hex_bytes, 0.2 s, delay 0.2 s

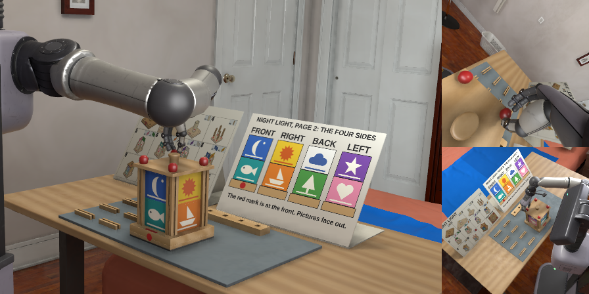R -102 312 1528, 0 100 0, -66 0 75, 21, tips 12 21 104, 20 54 105, 5 54 105, -8 36 47. Base. Camera 526, 1 20 98, 100 -4 0

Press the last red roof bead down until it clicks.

802807800800800800BC280080080080080F8058008008008007FE810800800800
